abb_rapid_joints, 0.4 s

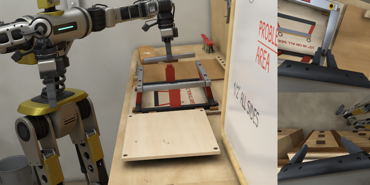R joints 95 73 -84 121 97 -98 -2, 359 -301 158, 0 0 -100, -77 64 1, 110. L joints 88 84 -80 126 92 -96 79, 335 343 141, 3 2 -100, -60 80 0, 19. Torso joints 479. Base. Camera 1305 -1032 492, -62 73 -28, 78 62 -10
T_ROB_R: MoveAbsJ [95.0,73.0,-84.5,120.8,96.8,-98.1,-1.7], vmax, fine, tool0;
T_ROB_R: g_MoveTo 110.0;
T_ROB_L: MoveAbsJ [87.6,83.6,-79.7,125.5,92.4,-96.2,78.6], vmax, fine, tool0;
T_ROB_L: g_MoveTo 18.5;
Set_torso [479.1];
Set_base [0.0,0.0,0.0];

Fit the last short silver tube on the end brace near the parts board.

T_ROB_L: MoveAbsJ [86.9,83.5,-80.1,125.5,91.7,-95.3,79.0], vmax, fine, tool0;
T_ROB_L: g_MoveTo 0.0;
